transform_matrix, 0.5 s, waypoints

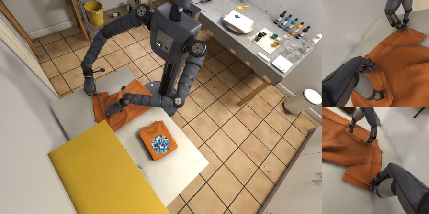R 611 -215 22, 4 4 -100, 66 75 5, 0, tips 16 39 125, 22 51 126, 4 48 126, -12 47 121, -27 50 110. L 608 8 25, 2 0 -100, -83 56 -2, 70, tips 15 -5 124, 21 -89 126, 4 -90 125, -13 -90 122, -28 -90 109. Base. Camera 812 458 1040, -42 -21 -89, -65 75 13
right matrix: -0.753 0.657 0.035 0.611 0.658 0.752 0.041 -0.215 0.001 0.054 -0.999 0.022; gripper: 0.000; thumb: 0.016 0.039 0.125; index: 0.022 0.051 0.126; middle: 0.004 0.048 0.126; ring: -0.012 0.047 0.121; little: -0.027 0.050 0.110
left matrix: -0.557 -0.830 0.018 0.608 -0.830 0.557 -0.005 0.008 -0.006 -0.017 -1.000 0.025; gripper: 0.070; thumb: 0.015 -0.005 0.124; index: 0.021 -0.089 0.126; middle: 0.004 -0.090 0.125; ring: -0.013 -0.090 0.122; little: -0.028 -0.090 0.109
base: 0.000 0.000 0.000

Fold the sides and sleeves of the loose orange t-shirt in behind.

right matrix: -0.753 0.657 0.035 0.610 0.657 0.752 0.041 -0.215 0.001 0.054 -0.999 0.022; thumb: 0.020 0.079 0.102; index: 0.018 0.027 0.114; middle: 0.005 0.037 0.119; little: -0.027 0.049 0.110
left matrix: -0.556 -0.831 0.018 0.605 -0.831 0.556 -0.005 0.004 -0.006 -0.018 -1.000 0.020; gripper: 0.059; thumb: 0.015 -0.012 0.124; index: 0.021 -0.082 0.126; middle: 0.004 -0.082 0.125; ring: -0.013 -0.082 0.122; little: -0.028 -0.083 0.109
